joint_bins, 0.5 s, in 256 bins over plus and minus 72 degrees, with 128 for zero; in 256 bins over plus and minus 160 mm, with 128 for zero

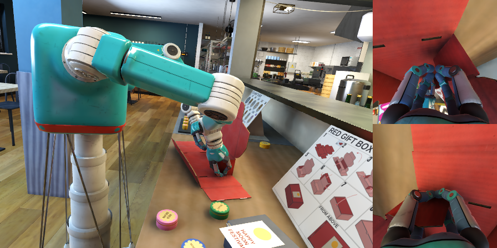R joints 73 38 -95 95 51 -61 -47, 495 -144 775, 37 0 -93, -65 72 -26, 1, tips 0 -7 122, 7 0 121, 0 7 122, -7 0 122. L joints 96 30 -131 91 -57 -7 93, 500 49 809, 28 -59 -76, 75 63 -21, 8, tips 0 11 123, 11 0 123, 0 -11 123, -10 0 123. Torso joints 447. Base. Camera 87 -877 1180, 30 92 -26, 95 -29 10

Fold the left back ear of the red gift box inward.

128 128 128 128 128 128 128 0 128 128 128 128 128 128 128 128 128 128 128 128 144 138 115 153 136 117 123 16 128 128 128 128 128 128 128 128 128 128 128 128 128 128 128 128
